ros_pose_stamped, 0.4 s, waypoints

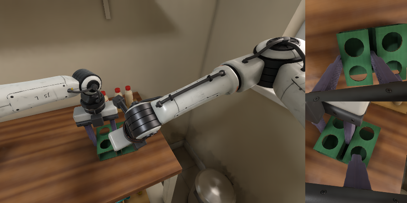R 473 -34 924, 50 13 -86, 27 -96 0, 0. L 524 47 898, 0 1 -100, 2 -100 -1, 65. Base. Camera 150 -27 1352, 75 -24 -62, -31 -95 0
right_pose: {position: {x: 0.4726, y: -0.0338, z: 0.9236}, orientation: {x: -0.955, y: -0.130, z: -0.264, w: 0.035}}
right_gripper: {position: 0.0000}
left_pose: {position: {x: 0.5243, y: 0.0468, z: 0.8979}, orientation: {x: -1.000, y: -0.010, z: 0.000, w: 0.005}}
left_gripper: {position: 0.0648}
base: {forward: 0.0000, left: 0.0000, turn_left: 0.000}

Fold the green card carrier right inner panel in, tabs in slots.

right_pose: {position: {x: 0.4726, y: -0.0356, z: 0.9131}, orientation: {x: -0.957, y: -0.131, z: -0.256, w: 0.030}}
left_pose: {position: {x: 0.5249, y: 0.0458, z: 0.8899}, orientation: {x: -1.000, y: -0.010, z: 0.001, w: -0.002}}
left_gripper: {position: 0.0629}
